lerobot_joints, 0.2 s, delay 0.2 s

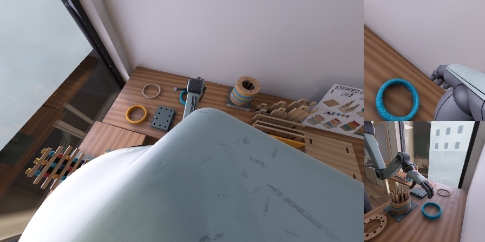R joints 71 15 110 0 -87 -1, 284 -536 984, 0 -2 -100, 33 -94 2, 115, tips 19 -36 134, 27 147 134, 5 148 134, -16 149 130. Torso joints 713. Base. Head -57 64. Camera 63 -52 1672, 24 -37 -90, -84 -54 0
{"j1.pos": 70.9, "j2.pos": 15.4, "j3.pos": 109.8, "j4.pos": -0.2, "j5.pos": -87.0, "j6.pos": -0.7, "grip.pos": 100, "thumb_x.pos": 19.5, "thumb_y.pos": -36.0, "thumb_z.pos": 133.7, "index_x.pos": 27.5, "index_y.pos": 147.5, "index_z.pos": 133.8, "middle_x.pos": 4.7, "middle_y.pos": 147.8, "middle_z.pos": 134.1, "ring_x.pos": -16.2, "ring_y.pos": 148.5, "ring_z.pos": 130.1, "t1.pos": 713.4, "forward.pos": 0.0, "left.pos": 0.0, "turn_left.pos": 0.0, "pan.pos": -57.3, "tilt.pos": 64.1}

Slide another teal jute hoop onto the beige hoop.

{"j1.pos": 68.6, "j2.pos": 18.9, "j3.pos": 91.9, "j4.pos": -0.9, "j5.pos": -72.5, "j6.pos": 1.5, "grip.pos": 100, "thumb_x.pos": 19.5, "thumb_y.pos": -36.5, "thumb_z.pos": 133.5, "index_x.pos": 27.6, "index_y.pos": 147.5, "index_z.pos": 133.8, "middle_x.pos": 4.8, "middle_y.pos": 148.5, "middle_z.pos": 133.2, "ring_x.pos": -16.2, "ring_y.pos": 148.5, "ring_z.pos": 130.1, "t1.pos": 713.4, "forward.pos": 0.0, "left.pos": 0.0, "turn_left.pos": 0.0, "pan.pos": -57.3, "tilt.pos": 64.1}
